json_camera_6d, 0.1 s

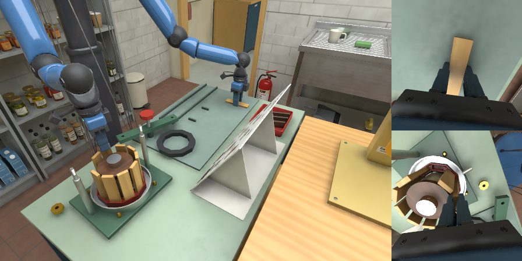R -287 46 708, 5 79 61, -58 -47 67, 9. L 218 -149 1195, 1 80 60, 54 -51 67, 31. Base. Camera 1420, -1 -80 -60
{"right": {"position": [-0.287, 0.046, 0.708], "rotation": [-0.815, 0.384, -0.434, -0.577, -0.472, 0.667], "gripper": 0.009}, "left": {"position": [0.218, -0.149, 1.195], "rotation": [-0.839, -0.322, 0.438, 0.544, -0.509, 0.667], "gripper": 0.031}, "base": [0.000, 0.000, 0.000]}

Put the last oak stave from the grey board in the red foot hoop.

{"right": {"position": [-0.281, 0.047, 0.711], "rotation": [-0.816, 0.355, -0.457, -0.578, -0.482, 0.658], "gripper": 0.006}, "left": {"position": [0.218, -0.149, 1.195], "rotation": [-0.839, -0.323, 0.438, 0.544, -0.509, 0.667], "gripper": 0.020}, "base": [0.000, 0.000, 0.000]}
